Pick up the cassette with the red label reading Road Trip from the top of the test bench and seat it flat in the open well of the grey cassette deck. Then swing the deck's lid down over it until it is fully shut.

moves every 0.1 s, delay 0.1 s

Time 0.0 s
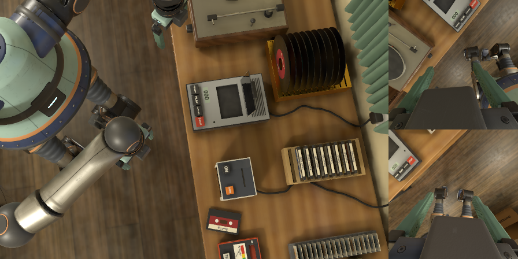C579 R466760285500600501440501420080e410716243 L486754360500600500441500419080e464699428

hold
R500502500 L500502500
R500507500e500507500 L500507500e500507500
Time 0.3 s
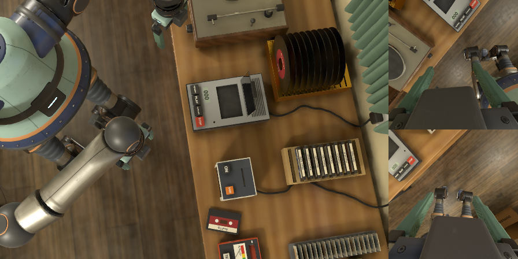C579 R466760285500600501440501420080e410716243 L486754360500600500441500419080e464699428

R500514500e500515500 L500515500e500515500
R500521500e500520500 L500521500e500520500
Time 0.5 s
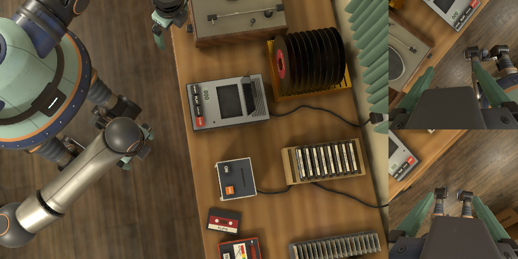C579 R466762285501600501440501420080e410718243 L486756360500600500441500419080e464701428

R500525500e500522499 L500525500e501522500
R500525500e500523499 L500524500e501522500
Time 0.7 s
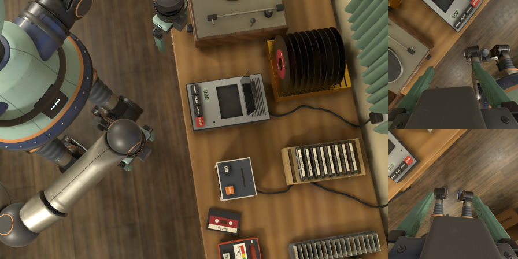C579 R466767285500600501440501420080e410722243 L486761360500600500441500419080e464705428

R500521500e500521500 L500521500e500521500
R500521500e500521500 L500521500e500521500
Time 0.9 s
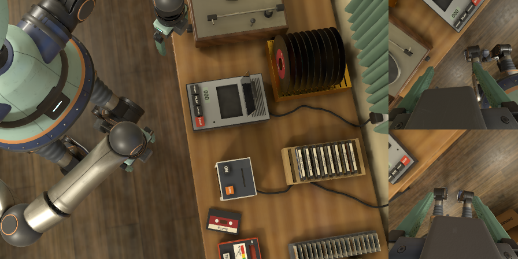C579 R466773285500600501440501420080e410727242 L486766360500600500441500419080e464710428

R500520500e500520500 L500520500e500521500
R500520500e500521500 L500520500e500521500
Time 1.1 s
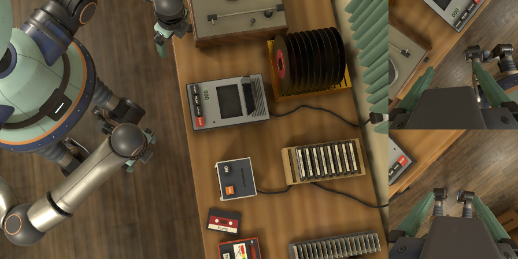C579 R466777285500600501440501420080e410732242 L486771360500600500441500419080e464715428

R500520500e500521500 L500520500e500520500
R500520500e500520500 L500520500e500520500
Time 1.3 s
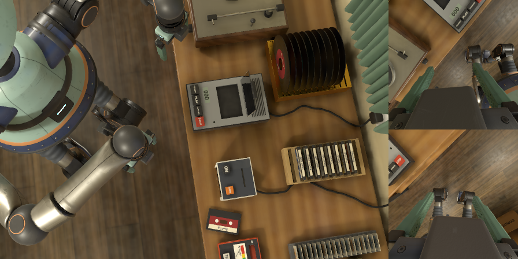C579 R466782285500600501440501420080e410736242 L486776360500600500441500419080e464719428

R500520500e500520500 L500520500e500520500
R500519500e500519500 L500519500e500520500
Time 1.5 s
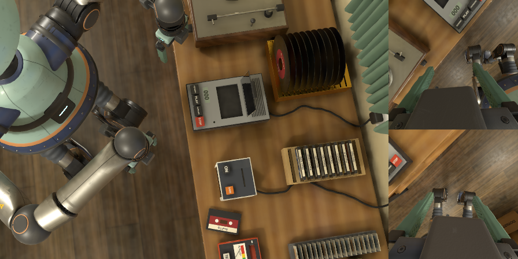C579 R466786285500600501440501420080e410741242 L486780360500600500441500419080e464724428

R500516500e500518501 L500516500e499518500
R500511500e500514502 L500511500e498515499
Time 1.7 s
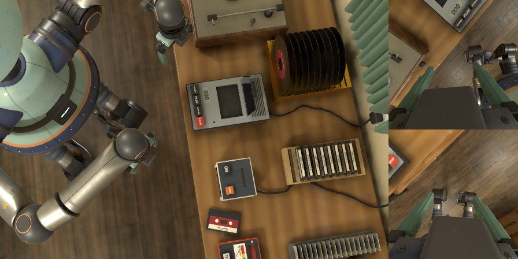C579 R466790285500600501440501420080e410745242 L486784360500600500441500419080e464728428

R500504500
hold
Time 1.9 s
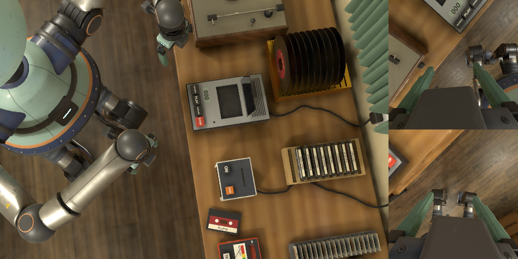C579 R466792285500600501440501420080e410749243 L486786360500600500441500419080e464732428

hold
hold
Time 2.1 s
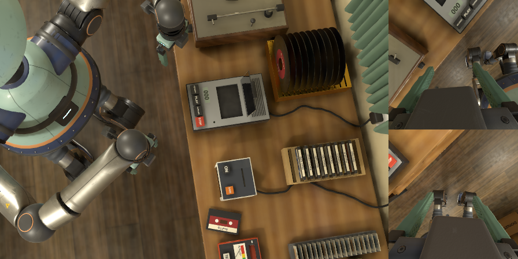C579 R466792285501600501440501420080e410749243 L486786360500600500441500419080e464732428

hold
hold
L500501501499499500500
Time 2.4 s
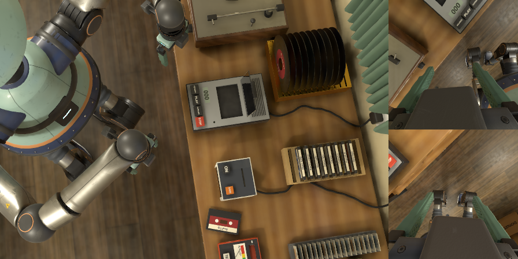C579 R466792285500600501440501420080e410749243 L486786360500600500441500419080e464732428

L501501503497497500500
L502501504495495500500
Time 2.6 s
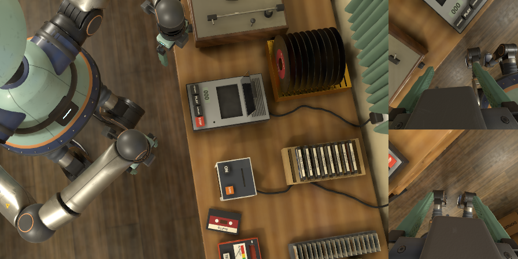C579 R466792285500600501440501420080e410749243 L486786360500600499442499419080e464732428

L503502504493494500500
L502504503491493499500
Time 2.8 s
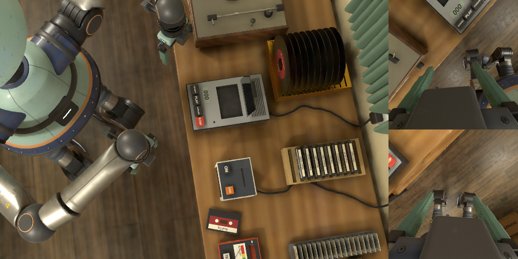C579 R466792285500600501440501420080e410749243 L487786361500600495445496417080e464736431

L502505501490492500500
L501506496489493501500
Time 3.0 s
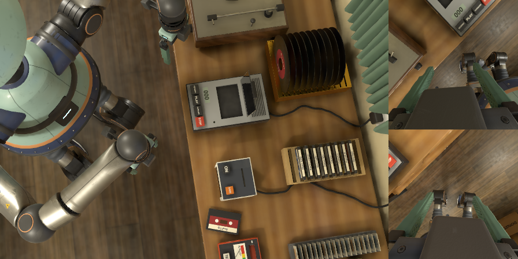C579 R466792285500600501440501420080e410749243 L487787362501599489449491414080e464743435

L500506490488494501500
L498505485488496501500
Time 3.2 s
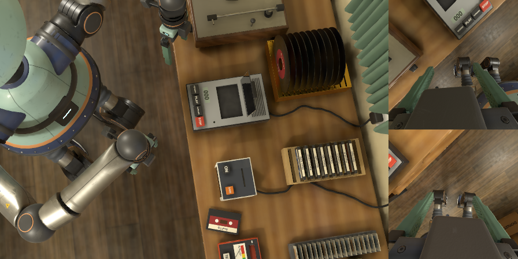C579 R466792285500600501440501420080e410749243 L488788361501598480454483413080e465752437

L497503481490498500500
Re500501500 L497502480492499500500e512526491
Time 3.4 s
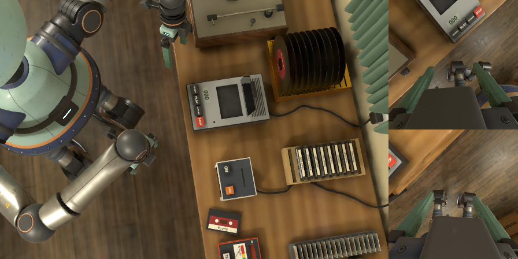C579 R466792285500600501440501420080e410749243 L487789358501596471458474413080e469764437

L496500482493500500500e516529487
L496499483494502500500e514522487
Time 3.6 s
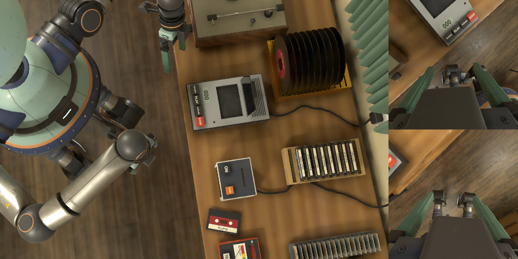C579 R466792285501600501440501420080e410749243 L487790354502594465459469414080e471769435

L497499489496501500500e508512491
L499499494
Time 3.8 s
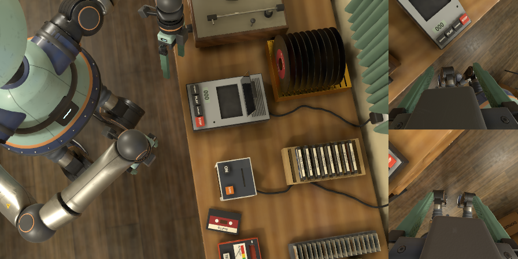C579 R466792285500600501440501420080e410749243 L486790350501592461458465417080e474774432

hold
hold
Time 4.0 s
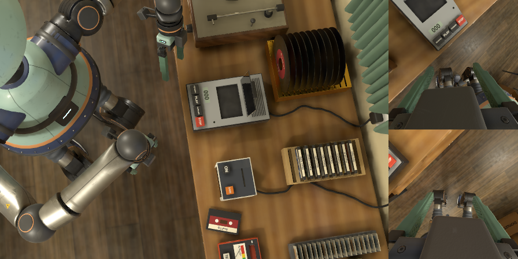C579 R466792285500600501440501420080e410749243 L486790349501591459458464417080e475775431

hold
R496500500 L501501495500499499500
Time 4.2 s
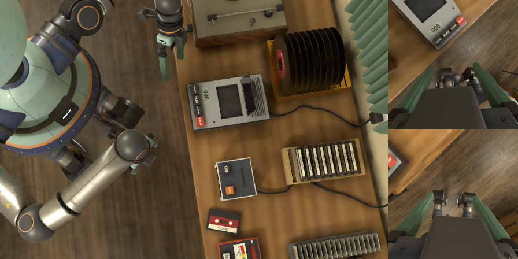C579 R466792285500600501440501420080e410749243 L486790349501591459458464417080e475775431

R489500499e492493493 L502503487500498498500e513508485
R480500498e485488488 L505505475500497497500e523515468
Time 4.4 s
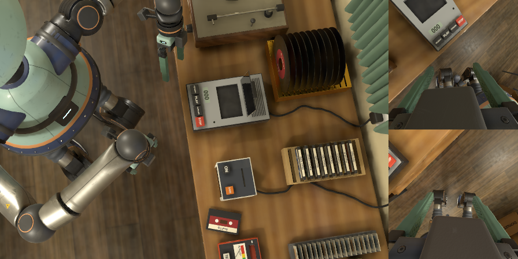C579 R465792285500600501440501420080e410749242 L486790348502591459458464417080e476776430

R471500497e482492483 L507507464501496496500e529514458
R464501497e480497480 L509510456501495495500e528505455
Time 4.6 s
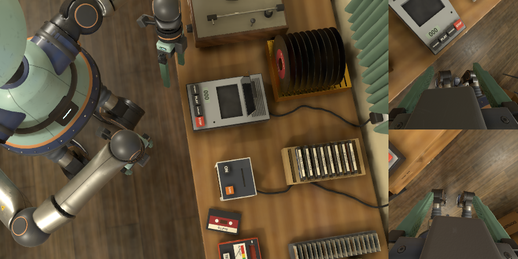C579 R461792285501600501440501420080e407746240 L487791343504591459459465416080e481780423

R459501497 L510511451501494493500e524498454
R458500497 L510511450501494493500e521495454
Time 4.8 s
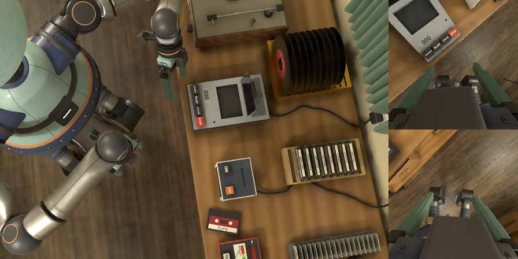C579 R453792284501600501440501420080e402746235 L489793333509592461461467414080e487781413

R458500497 L510511449501494494493e517496451
R462500497 L510511449501495494500e513494452
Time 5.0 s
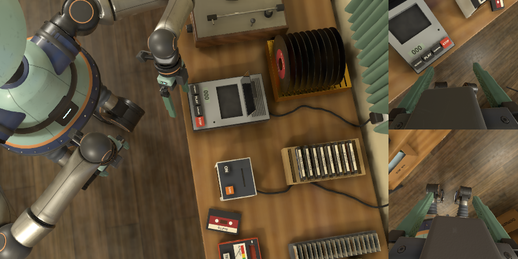C579 R444792284501600501440501420080e397745231 L491796322516592463463470412080e492780403

R468500497 L510511449501495494500e509494452
R477500498 L511511449501495494500e505498451
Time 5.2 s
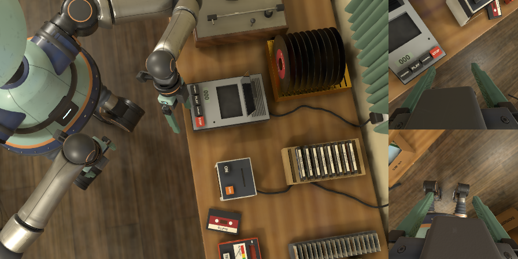C579 R436792283501600501440501420080e392745227 L493798311521591465466473410073e495779392

R486500499 L511511449501495494500
R493500500 L510511449501495493500
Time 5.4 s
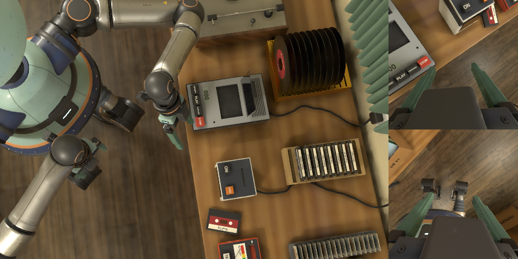C579 R430792283501600501440501420080e388745225 L495801300526591467468476408073e496778381

L510511450501495493500
L510511449502495494500
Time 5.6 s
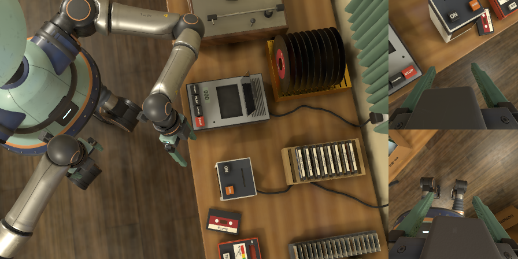C579 R428792283501600501440501420080e387745225 L497803288532590470470479407073e496777369

L511511449502495494500
L511510450502495493500
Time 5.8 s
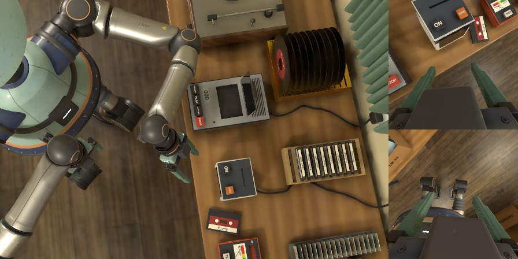C579 R428792283501600501440501420080e387745225 L499805277538589473473483405073e493777358

L512510451502495492500
L514510451502496492500
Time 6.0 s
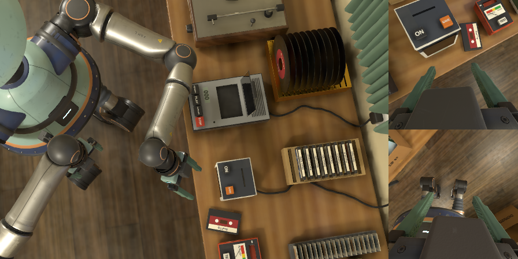C579 R428792283500600501440501420080e387745225 L502807266544587477476486404073e489775347

L516511452503496491500
L516514462503497490500
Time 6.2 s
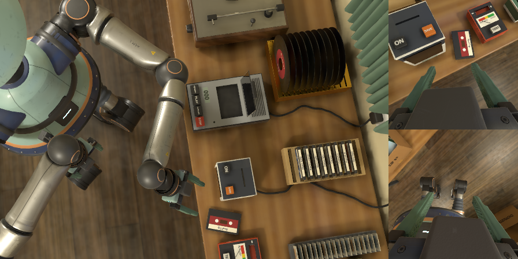C579 R428792283500600501440501420080e388745225 L505809255550584480479490403073e483774336

L515515473503498490500
L513516485503498492500
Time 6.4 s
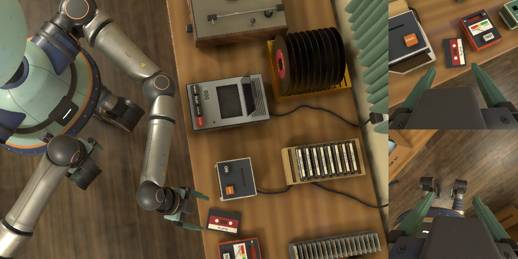C579 R428792283500600501440501420080e388745225 L508812247557581484481494402073e475773327

L509514493502499494500
L504510499501500497500
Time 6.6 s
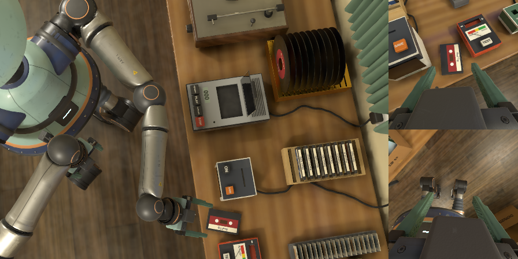C579 R428792283500600501440501420080e388745225 L511815243562577487482498402073e469773322

hold
hold
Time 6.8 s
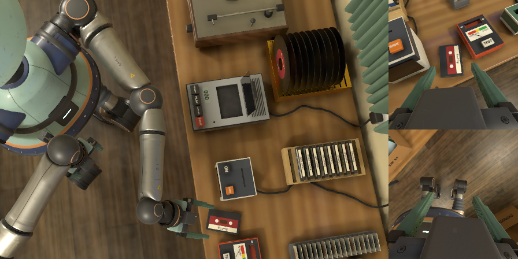C579 R429792283500600501440501420080e388745225 L512817243565575488482500402073e468774321

L501501500
hold
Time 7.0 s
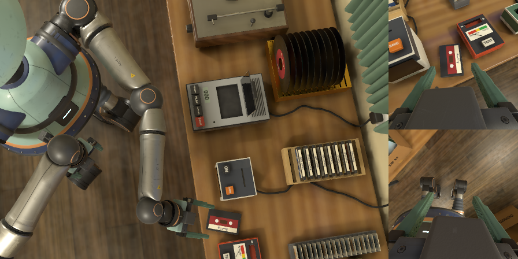C579 R428792283500600501440501420080e387745225 L512817243565575488482500402073e468775321

hold
L502503501500499500500
